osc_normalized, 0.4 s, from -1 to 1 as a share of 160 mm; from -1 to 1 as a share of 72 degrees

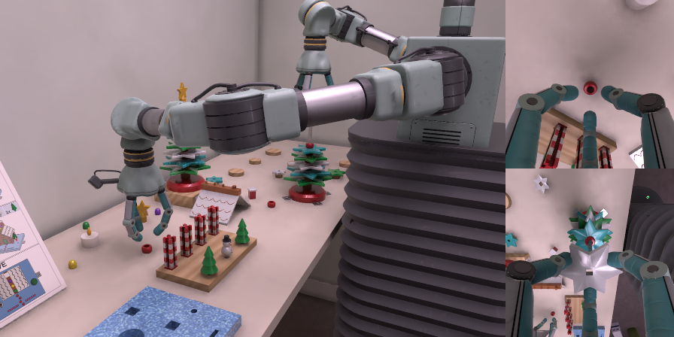R 361 -83 267, 0 0 -100, -87 50 0, 46, tips 0 -32 146, 27 15 146, -27 16 146. L 565 396 53, 0 -1 -100, 92 -38 0, 34, tips 0 25 147, 22 -12 146, -22 -12 147. Base. Camera 5 1040 455, 41 -86 -30, -90 -43 1

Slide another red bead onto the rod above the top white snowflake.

[-0.006, -0.002, -0.030, -0.004, 0.000, -0.007, 0.55, 0.000, 0.000, 0.000, 0.000, 0.000, 0.000, 0.000, 0.000, 0.000, -0.002, -0.002, -0.027, 0.009, -0.002, 0.000, 0.53, 0.000, 0.000, 0.000, 0.000, 0.000, 0.000, 0.000, 0.000, 0.000, 0.000, 0.000, 0.000]
